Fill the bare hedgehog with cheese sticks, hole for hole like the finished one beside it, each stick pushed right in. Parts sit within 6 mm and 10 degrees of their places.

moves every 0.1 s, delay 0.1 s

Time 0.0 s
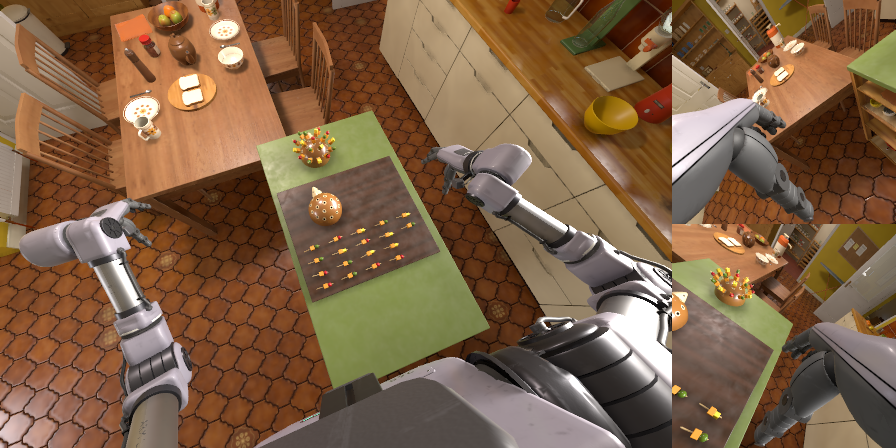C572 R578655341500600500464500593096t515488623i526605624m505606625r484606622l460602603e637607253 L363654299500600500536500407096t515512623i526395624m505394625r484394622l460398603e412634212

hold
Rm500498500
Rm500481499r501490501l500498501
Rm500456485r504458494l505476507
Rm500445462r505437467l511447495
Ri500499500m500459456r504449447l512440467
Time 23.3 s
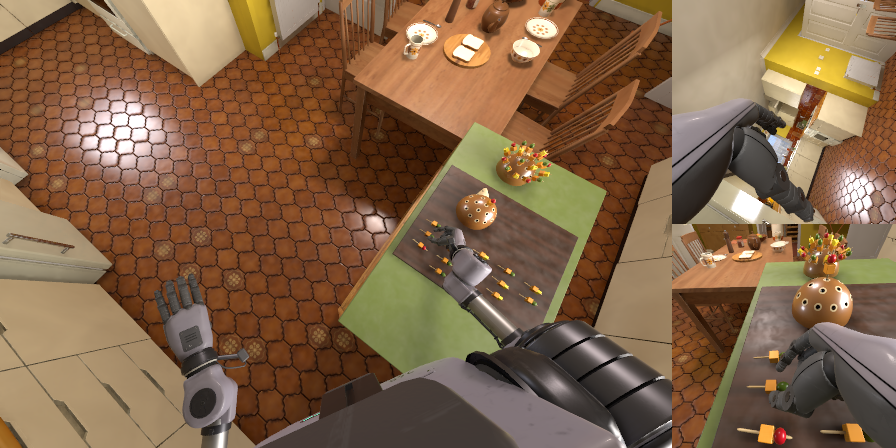C572 R591704307455582535578518560015t515526624i522567626m505544574r489540566l473537559e615630202 L411647251437560549499562422096t515512623i526395624m505394625r484394622l460398603e447626128

R498507502t500506500i499495500
R499504501
R500502500t500505500i500495500
R500501500t500505500i499495500
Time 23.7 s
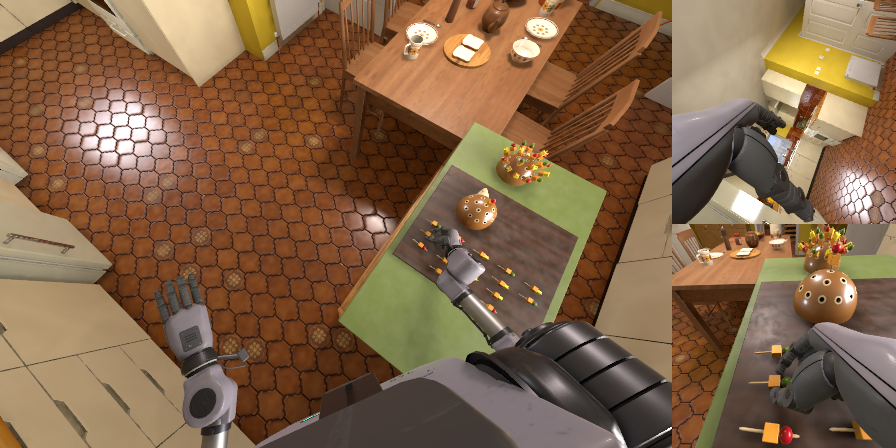C572 R590706308455582535579518559007t515531625i522562626m505544574r489540566l473537559e613633203 L412647251437560549499562422096t515512623i526395624m505394625r484394622l460398603e447626128

R500501500t500505500i499495500
R500502500t500501500i500498500
R500501500t501508497i499492497m500500499r500500499l500500499
R500499500t502517494i499484493m500500497r500500497l500500497
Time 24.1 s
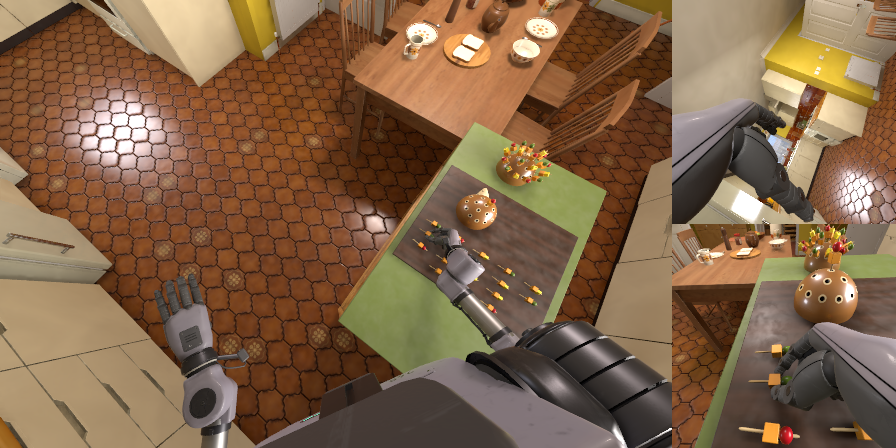C572 R590706308455582535579518559004t515533625i522559626m505544574r489540566l473537559e612633203 L412647251437560549499562422096t515512623i526395624m505394625r484394622l460398603e447626128

R500495499t503523491i498479490
R501490500m500500497r500500497
R505484505496497497500i498480491m500500497r500500497l500500498
R508480510491493494500t506521492m500500497l500500498
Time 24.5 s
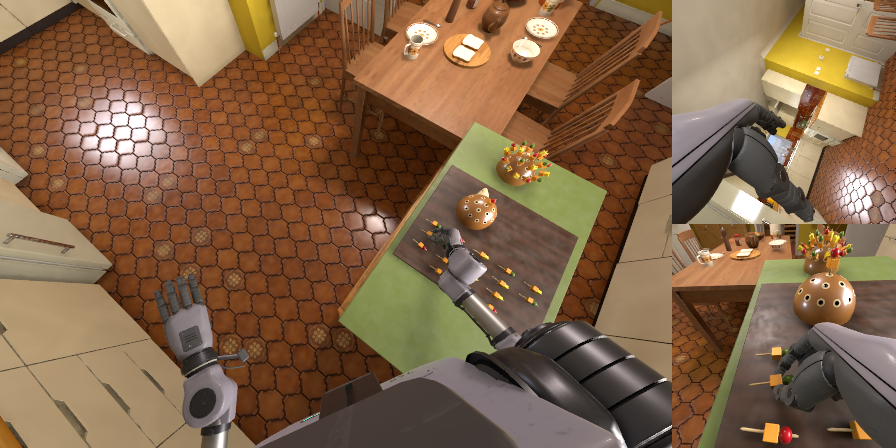C572 R591702308456584532578518560000t512536623i521558625m505544570r489540562l473537556e617630204 L412647251437561549499562422096t515512623i526395624m505394625r484394622l460398603e447626128

R511476513489490491500m500500497r500500497l500500498
R512475515489488490500m500500497r500501497l500501498
R513475516489488489500
R513474518489488488500m500500497r500501498l500501498
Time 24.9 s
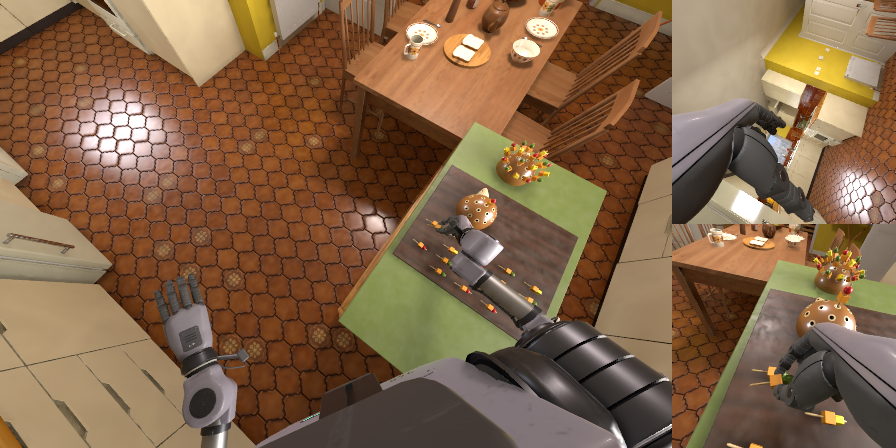C572 R597692313465593511570518569000t512536624i521558625m505544567r488541558l473538554e631620219 L412647251437561549499562422096t515512623i526395624m505394625r484394622l460398603e447626128

R513475519490489488500
R514478519490489488500t507521492m500500497r500501498l500501498
R514479518490488488500
R513480518490488489500
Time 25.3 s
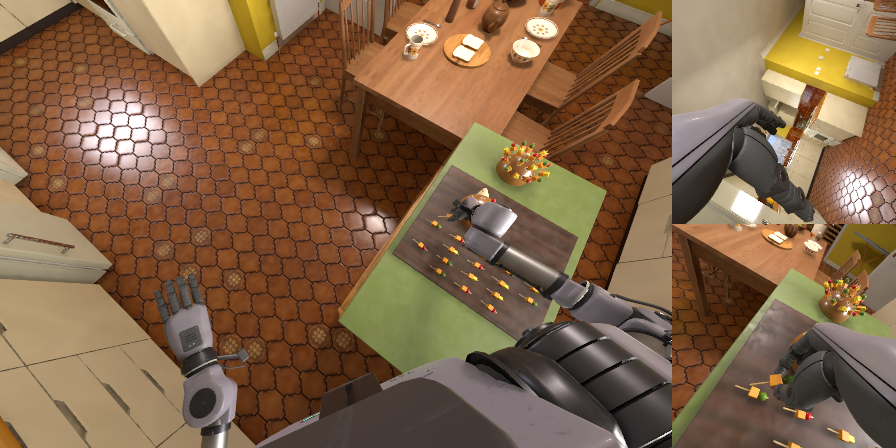C572 R603682321482598492560517578000t513536624i521558625m505544563r488542556l472539551e639608237 L412647251437560549499562422096t515512623i526395624m505394625r484394622l460398603e447626128

R513484518490489489500i498479490m500501499r500501499l500501499
R513486518490490488500
R511488516490490489500
R511491516490489489500
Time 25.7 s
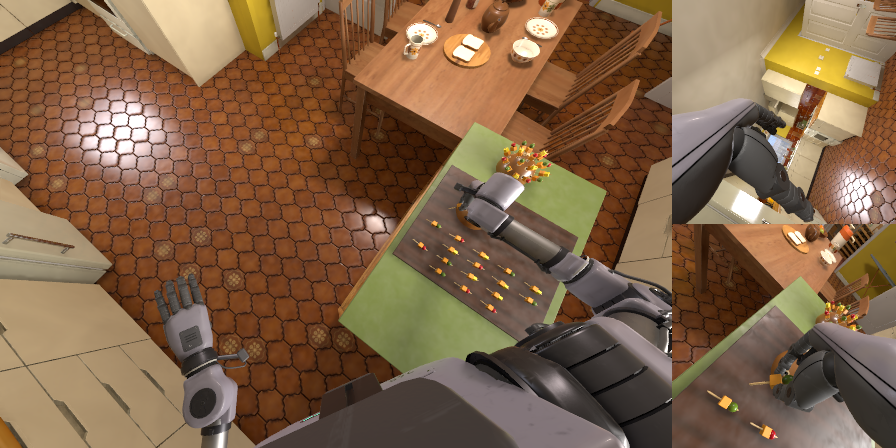C572 R609676327501597476550521584001t513536624i521558625m505545562r488543555l472540551e635613245 L412647251437560549499562422096t515512623i526395624m505394625r484394622l460398603e447626128

R512493516490488489500
R511496516490489489500
R512498516490489488500
R511500516489489488500
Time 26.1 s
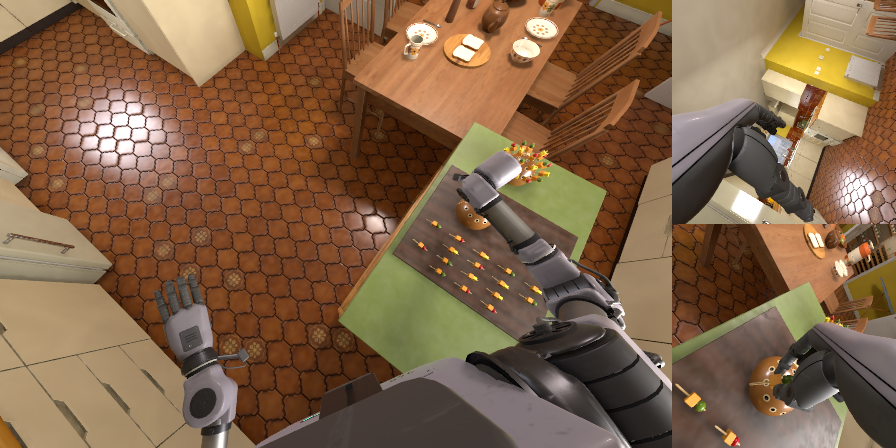C572 R615673334521590463539527588001t513536624i521558625m505545562r488543555l472540551e621627252 L412647251437560549499562422096t515512623i526395624m505394625r484394622l460398603e447626128

R511502515490489489500
R512505515490489489500
R513507515490489488500
R512508515490489488500
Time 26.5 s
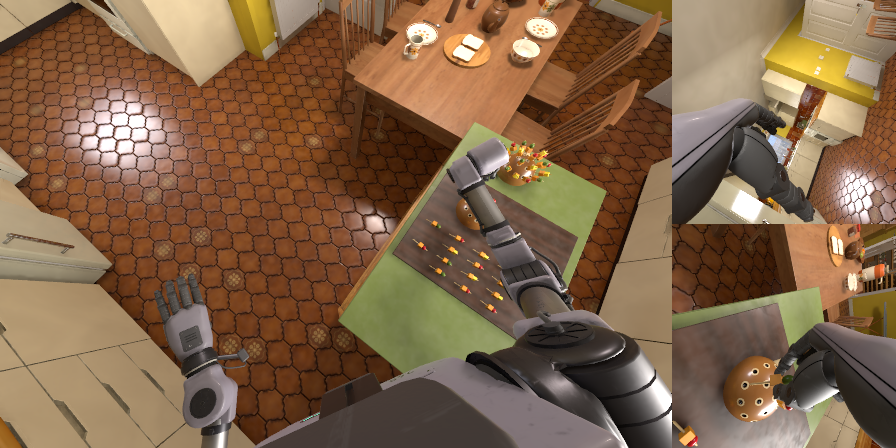C572 R621675340541579454530536588001t513536624i521558625m505545562r488543555l472540551e607635261 L412647251437560549499562422096t515512623i526395624m505394625r484394622l460398603e447626128

R512510516490488488500
R512512516491488488500
R513514516491488488500
R514516516491488488500
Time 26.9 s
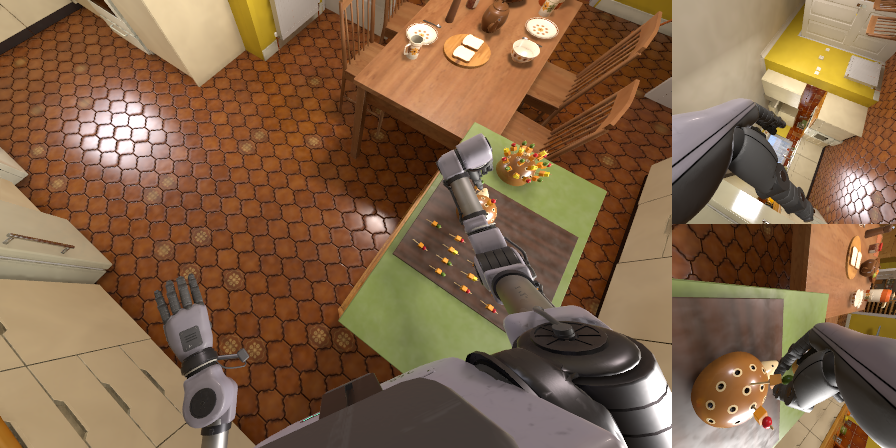C572 R627679347561563452522545587001t513536624i521558625m505545562r488543555l472540551e595637269 L412647251437560549499562422096t515512623i526395624m505394625r484394622l460398603e447626128

R513518516490488488500t507521492
R513519515490488489500
R512520513490489489500
R510518510491490490500
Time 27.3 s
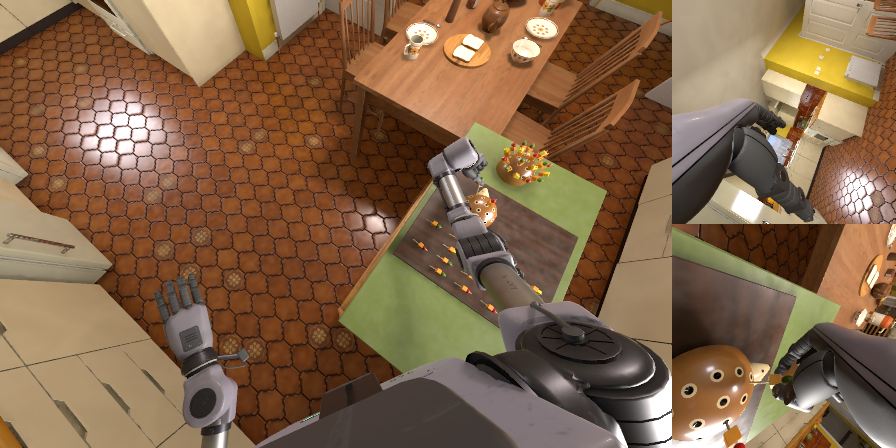C572 R634686354578544455516556581001t514535624i521558625m505545562r488543555l472540551e585635279 L412647251437560549499562422096t515512623i526395624m505394625r484394622l460398603e447626128

R505512505495494494500
hold
R501501500500499499500
hold
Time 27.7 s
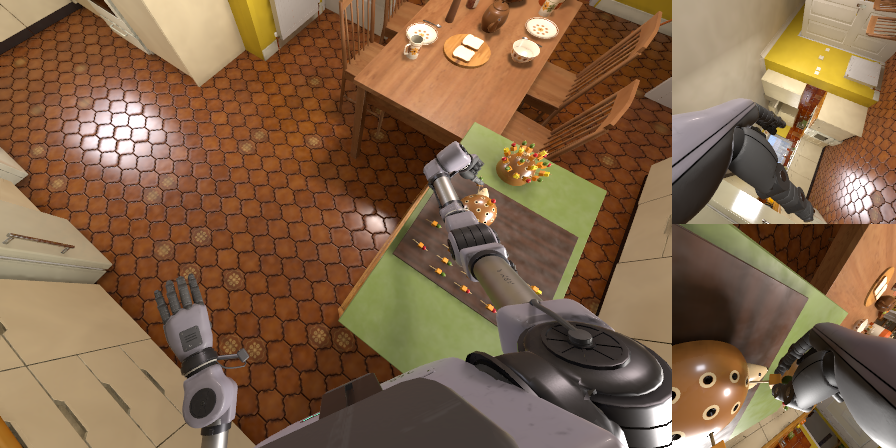C572 R635689355582537457515559579001t515535624i521558625m505545562r488543555l472540551e582634281 L412647251437561549499562422096t515512623i526395624m505394625r484394622l460398603e447626128

hold
R501501500
R501502500500499501500
R501503497
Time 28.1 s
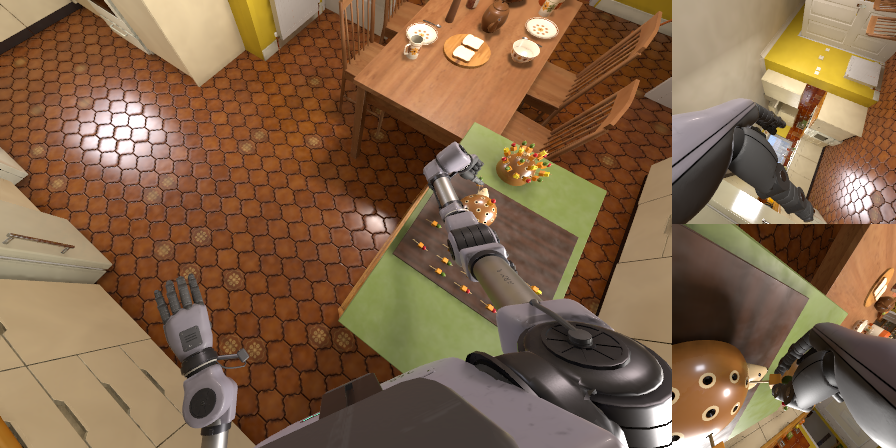C572 R635689355583537458514559579001t515535624i521558625m505545562r488543555l472540551e583634281 L412647251437560549499562422096t515512623i526395624m505394625r484394622l460398603e447626128

R501504494
R500504495
hold
hold
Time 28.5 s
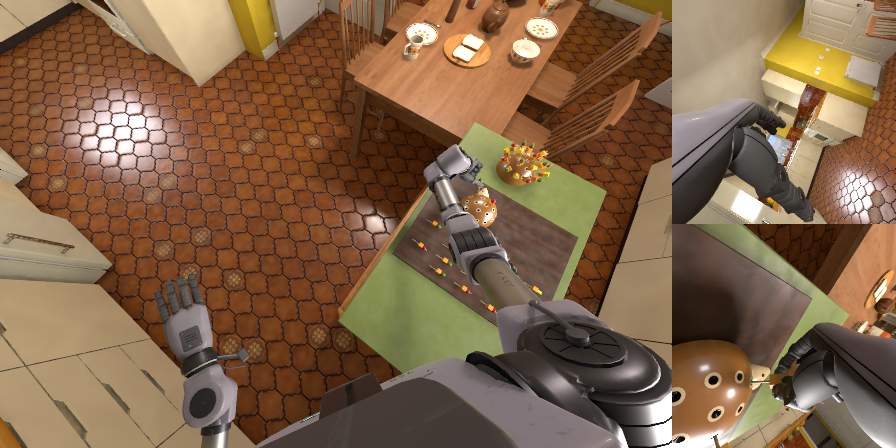C572 R635690354583538458514559580001t514535624i521558625m505545562r488543555l472540551e583635279 L412647251437560549499562422096t515512623i526395624m505394625r484394622l460398603e447626128

hold
R500502497
R500503495
R501505493
R501507490
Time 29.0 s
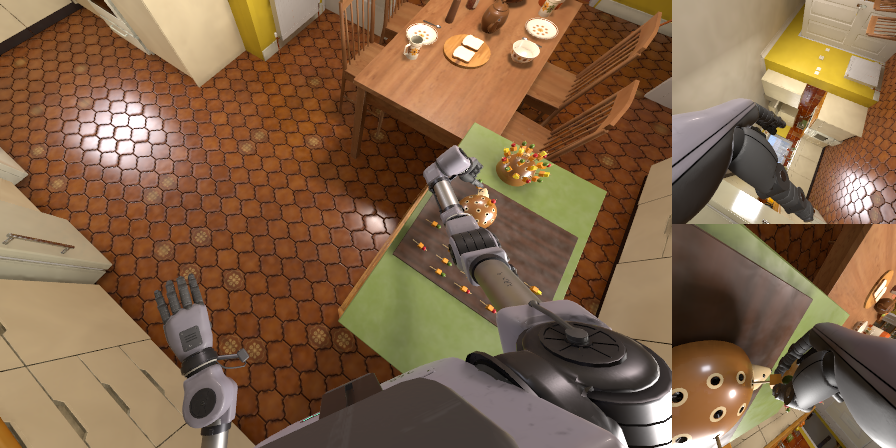C572 R635691353583538458513559580001t514536624i521558625m505545562r488543555l472540551e584636278 L412647251437560549499562422096t515512623i526395624m505394625r484394622l460398603e447626128

R501508488
R500509487
R501508489
hold
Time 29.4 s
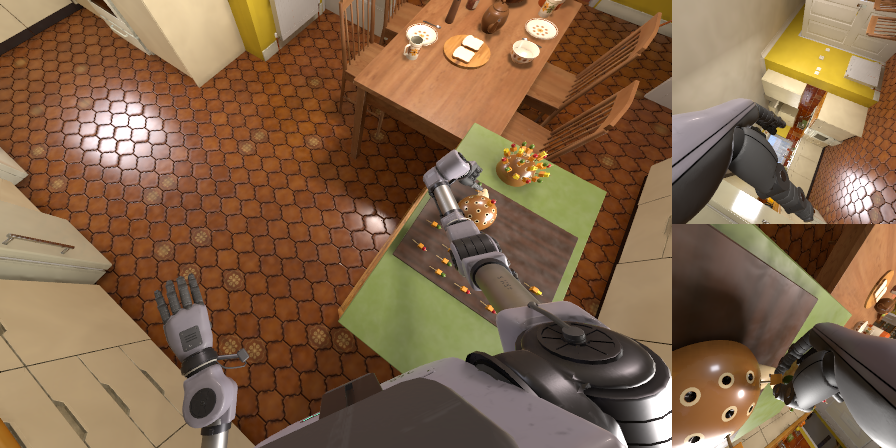C572 R635692351583538459513558580000t513536623i521558625m505545562r488543555l472540551e585638275 L412647251437560549499562422096t515512623i526395624m505394625r484394622l460398603e447626128

hold
R501503495t504511497i499489496
R501502497t501500500i500499500
R501501499t500499500i500501500
R500500500
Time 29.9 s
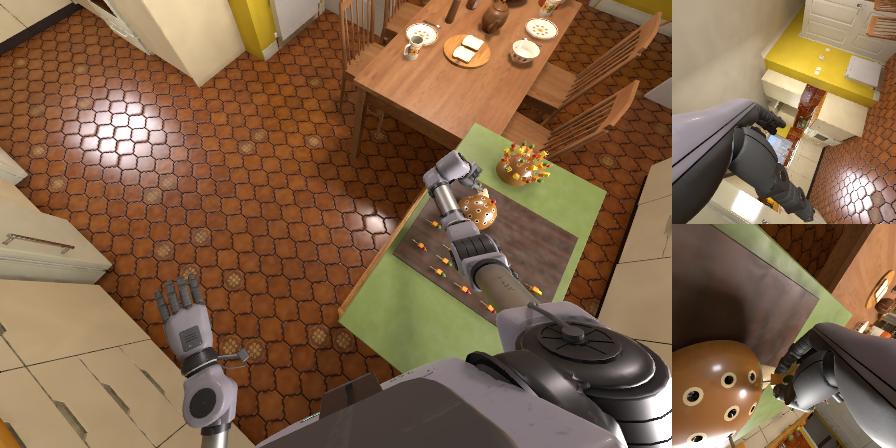C572 R635692351583538458514559580002t513535624i522559626m505545562r488543555l472540551e584637276 L412647251437560549499562422096t515512623i526395624m505394625r484394622l460398603e447626128

R500499501t501500500
R500499502t501499500i500500499
R498498503t500496500i500504500
R495496505t500496500i500504500
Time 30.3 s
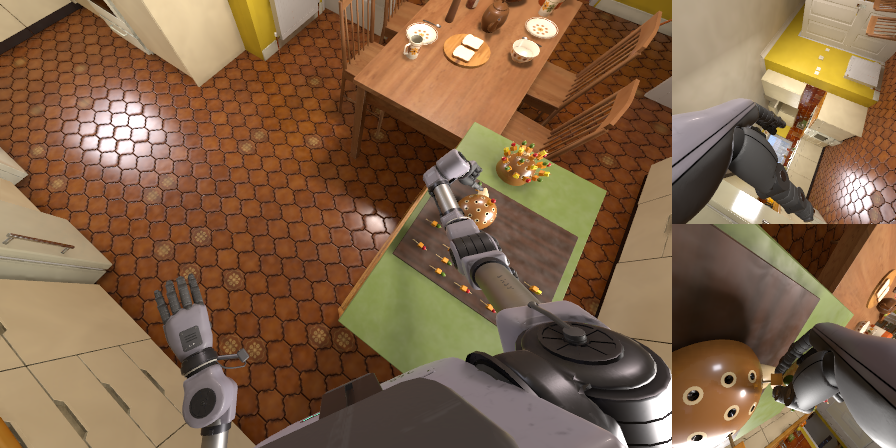C572 R635692351583537458514559579005t513533624i522561625m505545562r488543555l472540551e584637277 L412647251437560549499562422096t515512623i526395624m505394625r484394622l460398603e447626128

R491495507m500500501r500500501
R488493507501501500500t501498500m500499505r500498505l500499504
R487493503504503503500m500498507r500497506l501497505
R489495498507505506500t501498500i500502500m500498508r500497507l501498506
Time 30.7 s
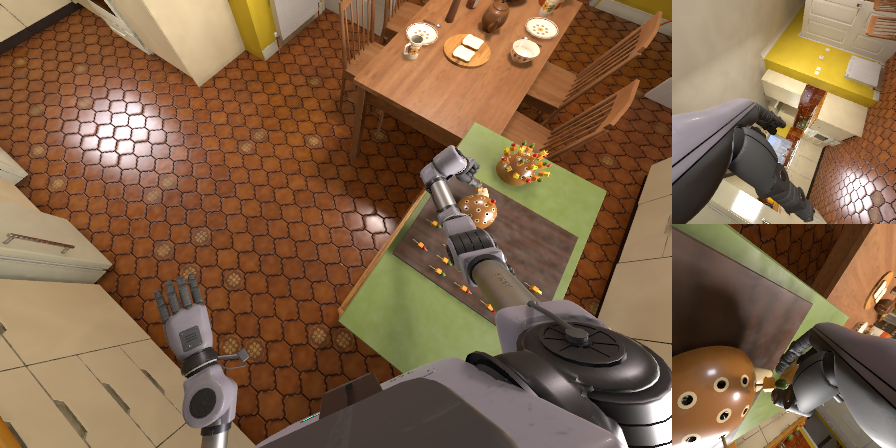C572 R631689354582539458514558580010t513529624i522564625m505544565r488541558l472539553e582636278 L412647251437560549499562422096t515512623i526395624m505394625r484394622l460398603e447626128

R491496492510507508500t501497500i500503500m500500506r500499506l500499505
R490497489512509510500m500501504
R490498486512510511500m500501503l500500502
R490499484512511511500l500500501
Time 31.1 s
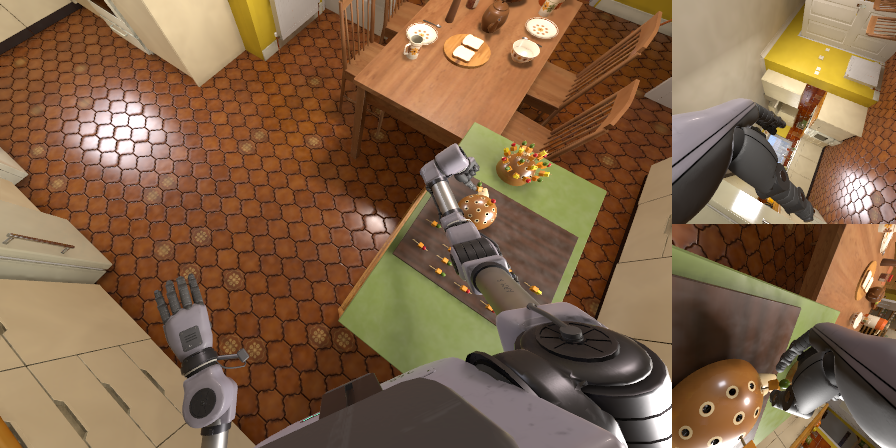C572 R626688350571556457517547587014t514526624i522567625m505543573r489540565l473538558e588640270 L412647251437561549499562422096t515512623i526395624m505394625r484394622l460398603e447626128

R490500482511511510500r500500501
R490502481510512510500
R489503481510512511500
R489502481510513511500
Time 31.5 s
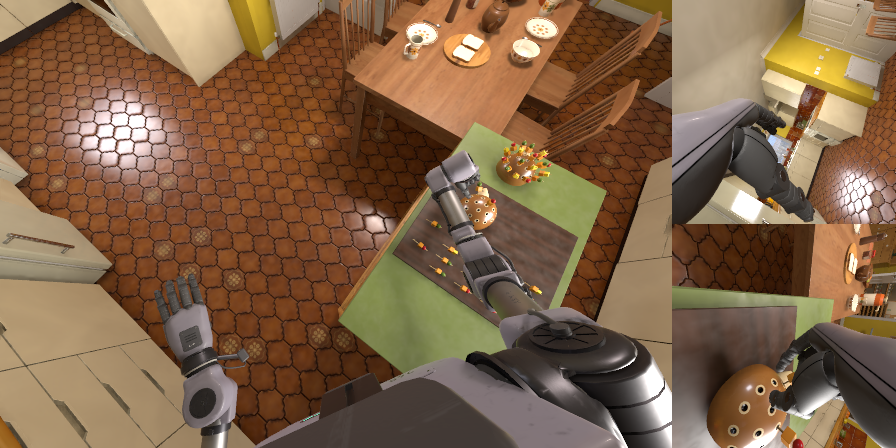C572 R620689342553573457525535590014t515526624i522567625m505544574r489540566l473538559e596641259 L412647251437561549499562422096t515512623i526395624m505394625r484394622l460398603e447626128

R488503480509513511500
R488504480509512511500
R488504480509511510500
R487504480509511510500
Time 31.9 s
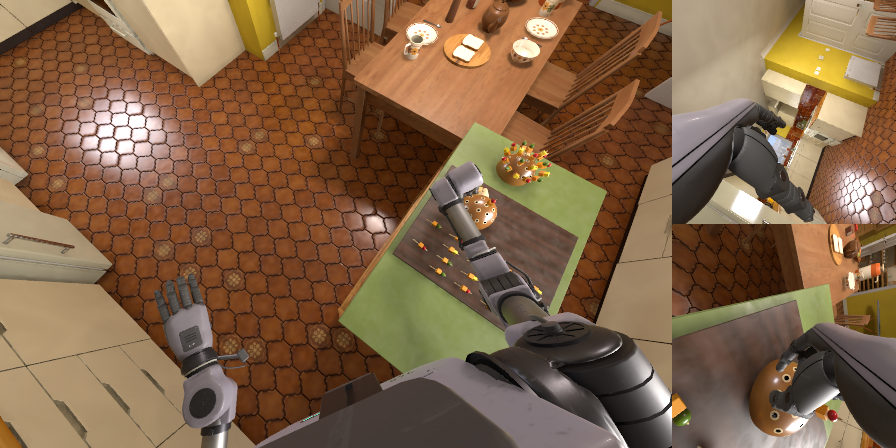C572 R614691334533586461537526589014t515526624i522567625m505544574r489540566l473538559e604641249 L412647251437561549499562422096t515512623i526395624m505394625r484394622l460398603e447626128

R486505480510511511500
R485505479510511511500
R486504478509511511500
R485504479509511511500
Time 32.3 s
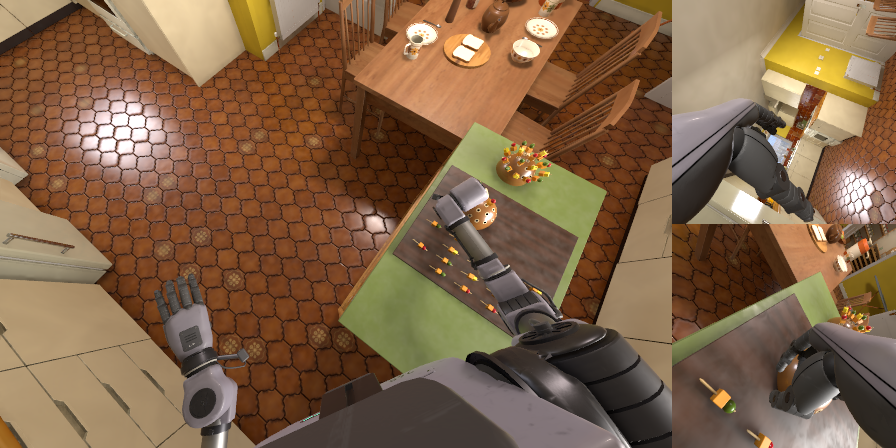C572 R607694325513595471548520586014t515526624i522567625m505544574r489540566l473538559e612638237 L412647251437561549499562422096t515512623i526395624m505394625r484394622l460398603e447626128

R485504479510512512500
R485504479510512512500
R486504479509512511500
R485504479509512511500
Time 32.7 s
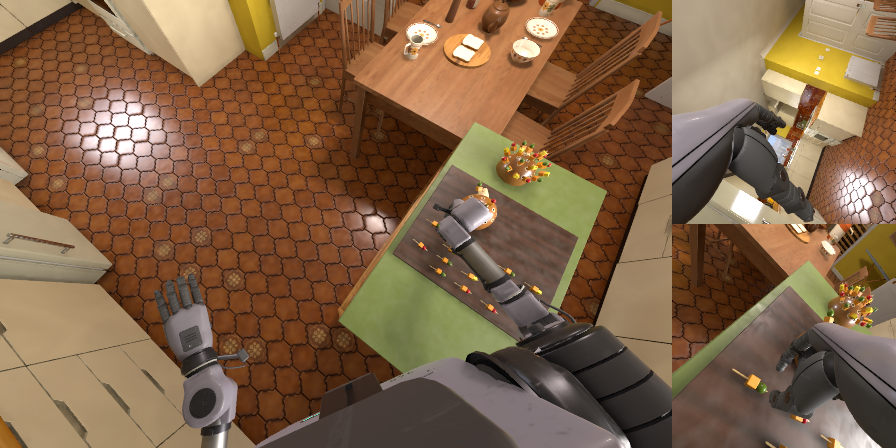C572 R600695316493599485559517579014t515526624i522567625m505544574r489540566l473538559e617634225 L412647251437561549499562422096t515512623i526395624m505394625r484394622l460398603e447626128

R486504478510512511500
R487504478510512511500
R487504478510512511500
R487503480510512511500
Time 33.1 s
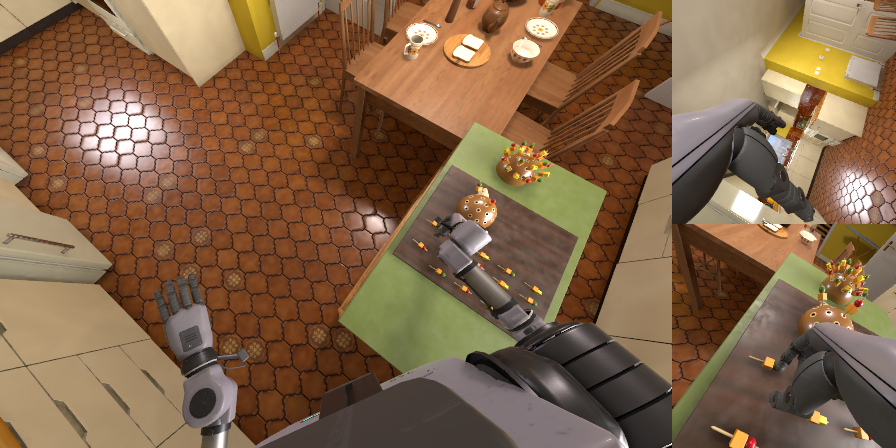C572 R593697308476597502570516570014t515526624i522567625m505544574r489540566l473538559e617632212 L412647251437561549499562422096t515512623i526395624m505394625r484394622l460398603e447626128

R488503480511512511500
R489503481511512510500
R490504482511512509500
R491504484511511508500
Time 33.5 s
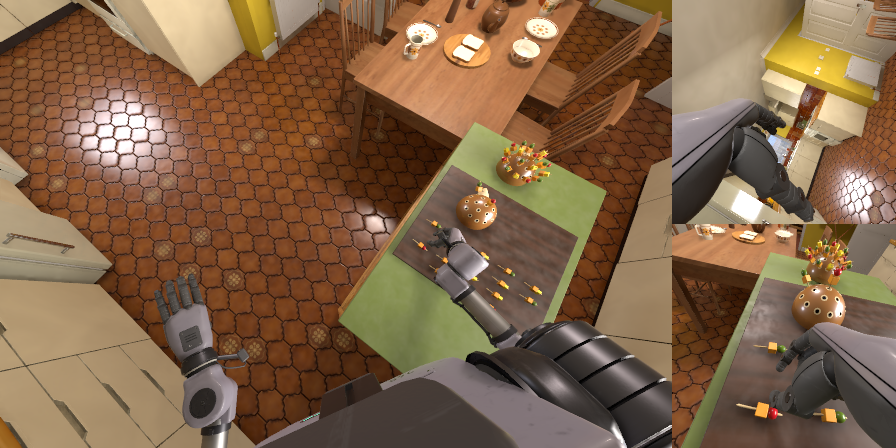C572 R587698300464590523579517558014t515526624i522567625m505544574r489540566l473538559e611631197 L412647251437561549499562422096t515512623i526395624m505394625r484394622l460398603e447626128

R493503486510509507500
R495503489509507505500
R497501495505504503500
hold
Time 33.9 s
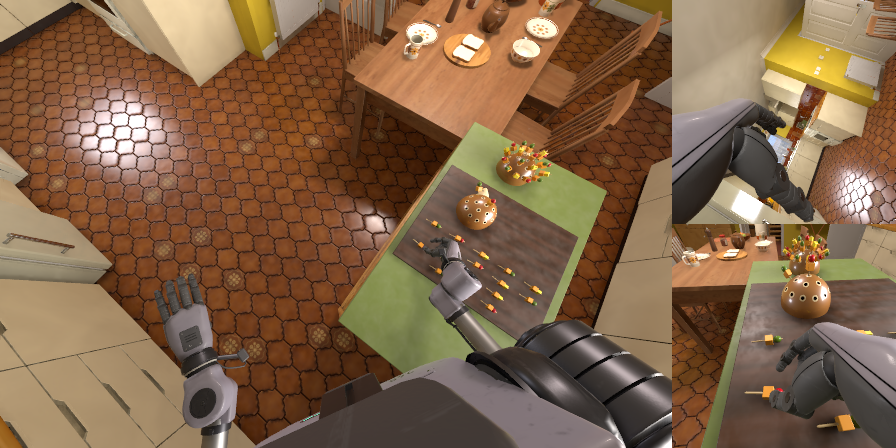C572 R584699295460582540585517550014t515526624i522567625m505544574r489540566l473538559e605630189 L412647251437561549499562422096t515512623i526395624m505394625r484394622l460398603e447626128

hold
hold
R497509501
R495516502
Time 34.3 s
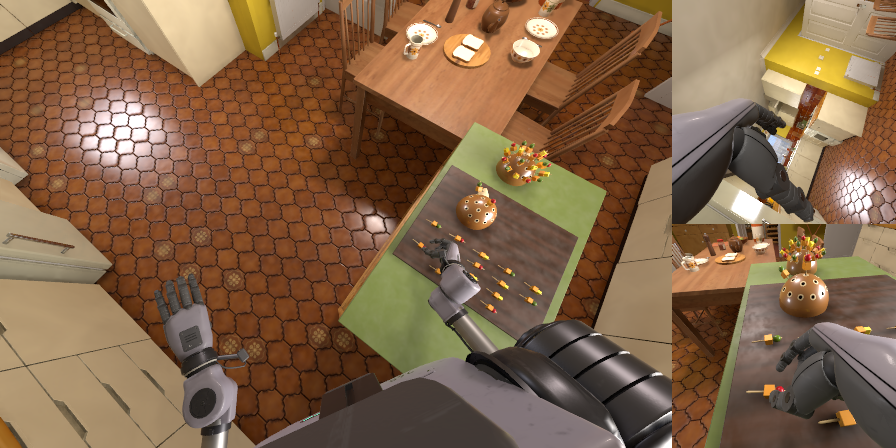C572 R584699295460582540585517550014t515526624i522567625m505544574r489540566l473538559e604631189 L412647251437561549499562422096t515512623i526395624m505394625r484394622l460398603e447626128

R493516503
R495512503i500499500
R498508502t501504500i500496500
R499504501
